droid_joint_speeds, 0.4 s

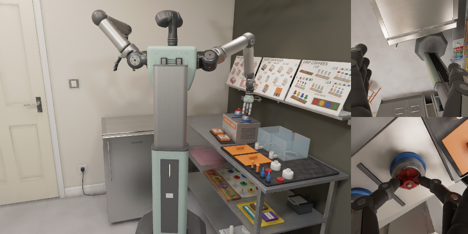R joints -44 130 -23 99 -15 23 -40, 371 -583 231, -4 5 -100, -95 30 5, 30, tips 0 -25 145, 23 101 131, 0 23 147, -23 102 129. L joints 1 137 9 121 -69 43 -137, 392 399 564, 0 0 -100, 0 -100 0, 126, tips 0 76 145, 23 -74 147, 0 -74 147, -23 -74 147. Torso joints 936. Base. Camera -1553 -96 728, 96 4 -27, 5 -100 1

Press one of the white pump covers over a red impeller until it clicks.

[0.44, 0.03, -0.32, 0.25, -0.07, -0.02, 0.11, 0.74, 0.000, -0.004, 0.000, 0.000, 0.000, 0.000, 0.000, 0.005, 0.000, 0.000, 0.000, 0.003, 0.01, 0.00, 0.00, 0.01, 0.00, 0.00, 0.00, 0.00, 0.000, 0.000, 0.000, 0.000, 0.000, 0.000, 0.000, 0.000, 0.000, 0.000, 0.000, 0.000, 0.000, 0.000, 0.000, 0.000]
